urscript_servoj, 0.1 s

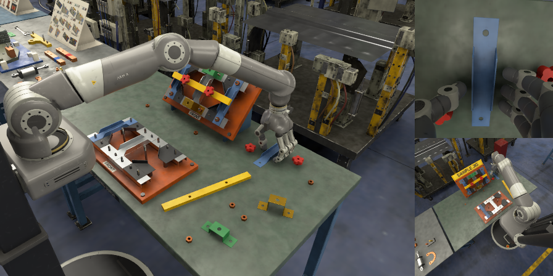R joints 14 72 -23 48 2 73 38, 744 -298 25, 0 -3 -100, -1 -100 3, 55, tips 0 -40 176, 30 38 178, 0 38 178, -30 37 179. Torso joints 839. Base. Camera -128 -809 812, 57 56 -60, 71 -71 1
servoj([0.2412, 1.2646, -0.3946, 0.8357, 0.0371, 1.2753, 0.6699])
rq_move(163)
set_thumb([0.000, -0.040, 0.176])
set_index([0.030, 0.038, 0.178])
set_middle([0.000, 0.038, 0.178])
set_ring([-0.030, 0.037, 0.179])
set_torso([0.839])
set_base([0.000, 0.000, 0.0000])

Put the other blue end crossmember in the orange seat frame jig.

servoj([0.2412, 1.2677, -0.3943, 0.8335, 0.0378, 1.2731, 0.6714])
rq_move(180)
set_thumb([0.000, -0.036, 0.176])
set_index([0.030, 0.033, 0.178])
set_middle([0.000, 0.033, 0.178])
set_ring([-0.030, 0.032, 0.179])
set_base([0.000, 0.000, -0.0005])
